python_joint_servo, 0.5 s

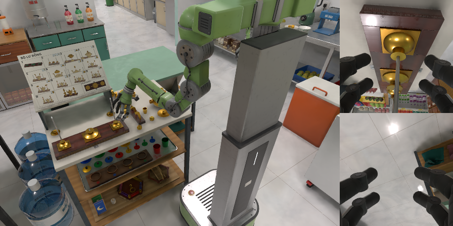R joints 44 -23 72 78 123 150 12, 390 -464 233, 22 -10 -97, 42 91 0, 45, tips 18 -31 147, 18 31 147, -18 30 147, -18 -31 147. L joints 17 -3 26 86 109 117 118, 459 451 104, 2 55 -84, -100 -2 -4, 67, tips 18 43 147, 18 -40 147, -18 -39 147, -18 40 147. Torso joints 774. Base. Camera -589 724 901, 68 -41 -61, -53 -85 -3
right.servo_j([0.762, -0.404, 1.256, 1.366, 2.149, 2.618, 0.206])
right.gripper.move(0.045)
right.move_thumb(0.018, -0.031, 0.147)
right.move_index(0.018, 0.031, 0.147)
right.move_middle(-0.018, 0.030, 0.147)
right.move_ring(-0.018, -0.031, 0.147)
left.servo_j([0.301, -0.056, 0.455, 1.496, 1.911, 2.043, 2.066])
left.gripper.move(0.067)
left.move_thumb(0.018, 0.043, 0.147)
left.move_index(0.018, -0.040, 0.147)
left.move_middle(-0.018, -0.039, 0.147)
left.move_ring(-0.018, 0.040, 0.147)
torso.move(0.774)
base.move(0.000, 0.000, 0.000)

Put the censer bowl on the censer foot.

right.gripper.move(0.046)
right.move_middle(-0.018, 0.031, 0.147)
right.move_ring(-0.018, -0.032, 0.147)
left.servo_j([0.103, -0.045, 0.608, 1.439, 1.770, 2.503, 1.931])
left.gripper.move(0.114)
left.move_thumb(0.018, 0.066, 0.147)
left.move_index(0.018, -0.064, 0.147)
left.move_middle(-0.018, -0.065, 0.147)
left.move_ring(-0.018, 0.065, 0.147)
